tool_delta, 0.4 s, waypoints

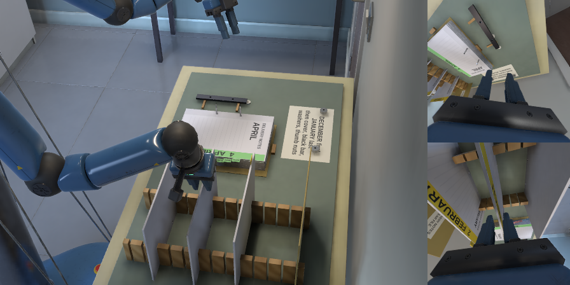R -84 994 933, 14 94 32, -97 7 21, 22. L -3 970 1556, 29 88 -37, 78 0 62, 30. Base. Camera 1214, -4 68 73, 100 6 0

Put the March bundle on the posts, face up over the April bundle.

R517502526500508499500 L500500500 B500500500
